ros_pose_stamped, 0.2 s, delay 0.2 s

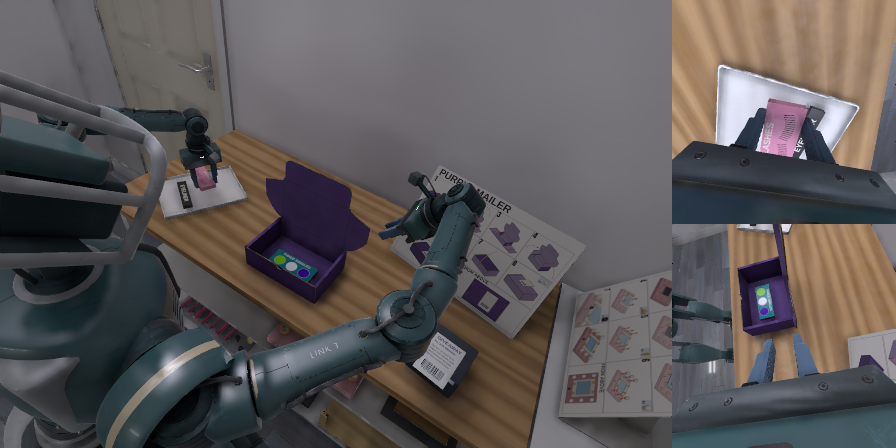R 595 -194 240, -8 64 -77, 99 13 0, 26. L 501 419 94, 1 0 -100, -95 30 -1, 49. Base. Camera 3 -446 821, 61 41 -68, 64 -76 10
right_pose: {position: {x: 0.5955, y: -0.1941, z: 0.2401}, orientation: {x: -0.619, y: -0.707, z: -0.226, w: 0.257}}
right_gripper: {position: 0.0259}
left_pose: {position: {x: 0.5011, y: 0.4187, z: 0.0937}, orientation: {x: -0.590, y: 0.808, z: -0.003, w: 0.004}}
left_gripper: {position: 0.0492}
base: {forward: 0.0000, left: 0.0000, turn_left: 0.000}

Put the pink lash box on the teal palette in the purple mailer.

right_pose: {position: {x: 0.5953, y: -0.1945, z: 0.2400}, orientation: {x: -0.619, y: -0.707, z: -0.226, w: 0.257}}
left_pose: {position: {x: 0.4781, y: 0.3237, z: 0.1076}, orientation: {x: -0.643, y: 0.766, z: 0.000, w: 0.003}}
left_gripper: {position: 0.0475}
base: {forward: 0.0001, left: 0.0000, turn_left: 0.000}
